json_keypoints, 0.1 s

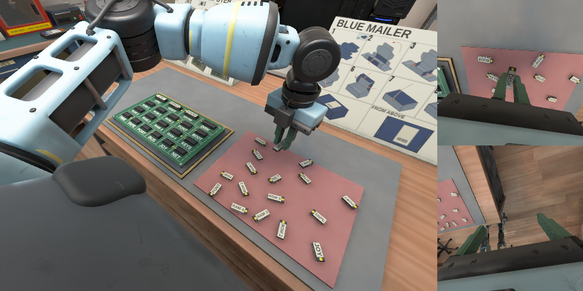R 436 -317 283, 0 0 -100, 0 -100 0, 110. L 543 135 79, 0 0 -100, -16 -99 0, 15. Base. Head 39 46. Camera 190 51 410, 53 44 -73, 63 -77 0
{"right": {"points": [435.7, -317.0, 402.8, 435.7, -252.0, 282.8, 435.7, -382.0, 282.8]}, "left": {"points": [542.7, 135.2, 199.0, 540.4, 117.7, 79.0, 545.9, 152.4, 79.0]}, "base": [0.0, 0.0, 0.000], "head": [0.686, 0.811]}

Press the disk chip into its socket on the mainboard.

{"right": {"points": [435.7, -316.7, 403.4, 435.7, -251.8, 283.4, 435.6, -381.8, 283.4]}, "left": {"points": [537.5, 187.6, 198.7, 540.7, 174.7, 78.6, 533.5, 202.0, 78.8]}, "head": [0.684, 0.811]}
